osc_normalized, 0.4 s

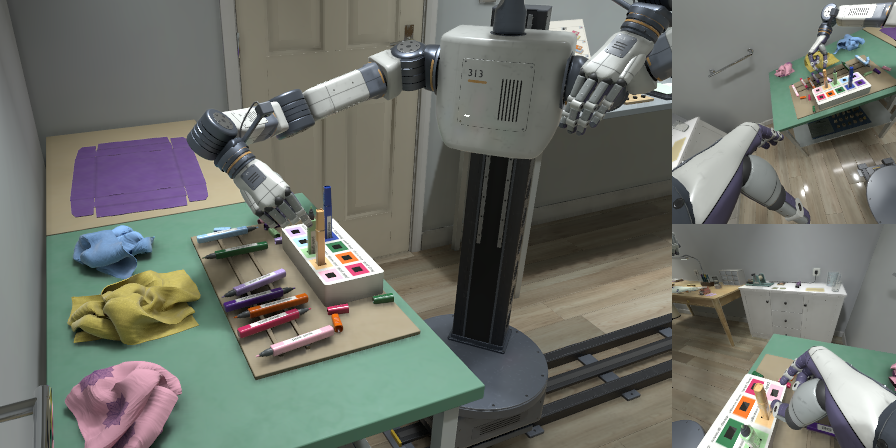R 631 -234 968, -44 42 -79, 66 75 3, 13, tips 15 27 124, 15 66 126, 7 43 74, -10 41 66, -21 39 59. L 412 212 1162, -19 -9 -98, -87 47 12, 96, tips 15 12 123, 21 -106 124, 4 -106 125, -13 -107 122, -28 -104 102. Base. Camera 1511 245 1456, -81 -38 -45, -42 91 0

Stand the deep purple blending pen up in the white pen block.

[0.122, -0.070, -0.241, -0.307, -0.351, 0.024, 0.74, 0.000, 0.000, 0.000, 0.000, 0.000, 0.000, 0.000, 0.000, 0.000, 0.000, 0.000, 0.000, 0.000, 0.000, 0.000, 0.000, 0.000, 0.000, 0.000, 0.000, 0.000, -1.00, 0.000, 0.000, 0.000, 0.000, 0.000, 0.000, 0.000, 0.000, 0.000, 0.000, 0.000, 0.000, 0.000, 0.000, 0.000, 0.000, 0.000, 0.000]
